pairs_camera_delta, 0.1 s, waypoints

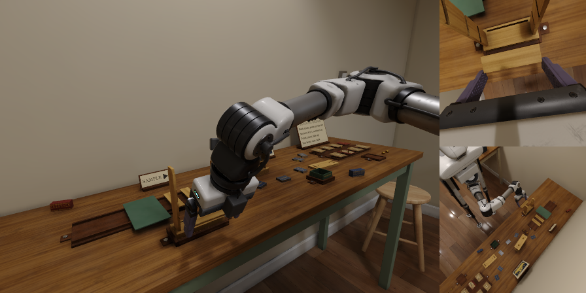R -12 149 441, -22 77 60, 84 -16 51, 101. Base. Camera 1142, -4 -97 -25

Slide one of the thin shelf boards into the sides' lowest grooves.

position x=-8 y=+0 z=+18 rotation rx=+0.0 ry=+0.0 rz=+0.2 grip=-10 | base forward=+0 left=-1 turn_left=+0.0
